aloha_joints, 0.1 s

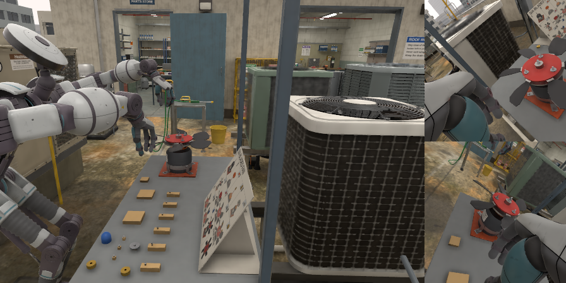R joints 138 67 -101 127 100 -52 -5, 585 -165 235, 1 0 -100, 45 89 1, 32, tips 21 32 153, 33 84 155, 9 84 155. L joints 150 84 -101 115 97 -67 5, 637 413 330, 1 0 -100, -89 46 -1, 27, tips 21 -35 153, 34 -81 155, 9 -82 155. Torso joints 377. Base. Camera 752 -1294 637, 10 94 -31, 99 -10 2
[2.618, 1.460, -1.764, 2.007, 1.689, -1.173, 0.095, 0.22, 0.021, -0.035, 0.153, 0.034, -0.081, 0.155, 0.009, -0.082, 0.155, 2.410, 1.175, -1.766, 2.219, 1.750, -0.912, -0.086, 0.27, 0.021, 0.032, 0.153, 0.033, 0.084, 0.155, 0.009, 0.084, 0.155, 0.377, 0.000, 0.000, 0.000]

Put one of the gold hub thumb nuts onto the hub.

[2.619, 1.458, -1.763, 2.006, 1.688, -1.176, 0.096, 0.22, 0.022, -0.035, 0.153, 0.033, -0.081, 0.155, 0.009, -0.082, 0.155, 2.405, 1.319, -1.792, 2.227, 1.807, -0.944, -0.250, 0.27, 0.021, 0.032, 0.153, 0.033, 0.085, 0.155, 0.009, 0.085, 0.154, 0.377, 0.000, 0.000, 0.000]
